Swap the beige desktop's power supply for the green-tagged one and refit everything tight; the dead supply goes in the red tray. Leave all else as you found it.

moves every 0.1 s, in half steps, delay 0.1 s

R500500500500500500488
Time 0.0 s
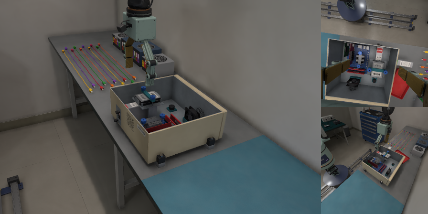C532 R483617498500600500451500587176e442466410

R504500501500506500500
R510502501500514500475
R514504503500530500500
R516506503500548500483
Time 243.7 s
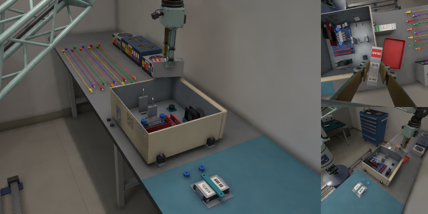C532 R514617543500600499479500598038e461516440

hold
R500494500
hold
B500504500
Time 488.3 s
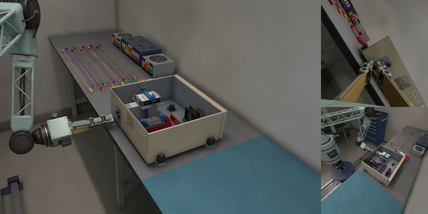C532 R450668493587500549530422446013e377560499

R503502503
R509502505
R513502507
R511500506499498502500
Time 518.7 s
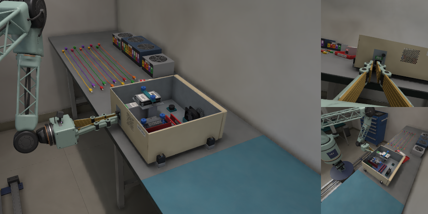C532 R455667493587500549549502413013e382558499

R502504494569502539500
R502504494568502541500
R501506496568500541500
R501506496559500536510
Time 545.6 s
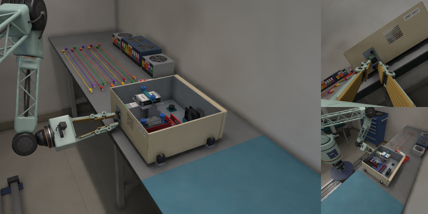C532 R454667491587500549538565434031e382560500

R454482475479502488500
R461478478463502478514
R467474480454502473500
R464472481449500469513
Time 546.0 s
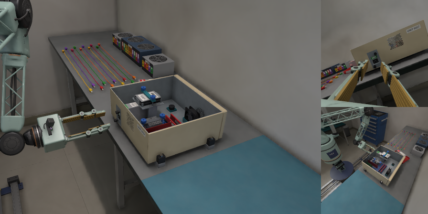C532 R445663485587501549544545422054e370559499

R465474479451500470500
R467476480456502474507
R474480484467502480500
R479482488481502487500
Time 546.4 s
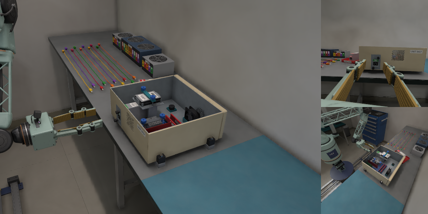C532 R437658481587501550550507413070e358555498

R487490495
hold
R501500498500502500500
hold
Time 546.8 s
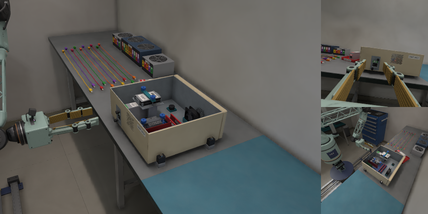C532 R435656480587501549549500413070e352553497

R500500500
hold
hold
hold
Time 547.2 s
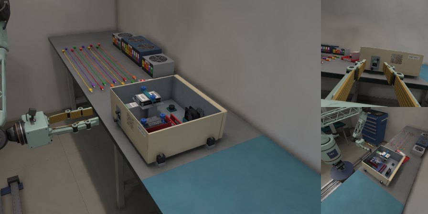C532 R435656480587501549549500413070e352553496

hold
hold
hold
hold
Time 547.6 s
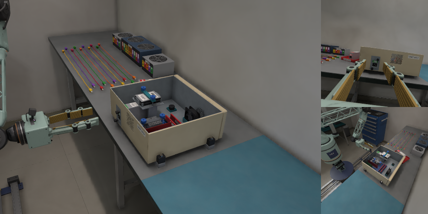C532 R435656480587501549549500413070e352553496

hold
hold
hold
hold
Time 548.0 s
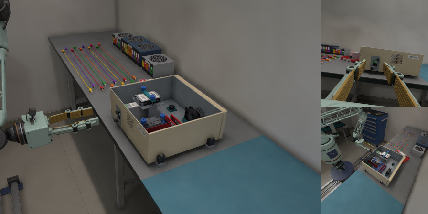C532 R435656480587501549549500413070e352553496

done
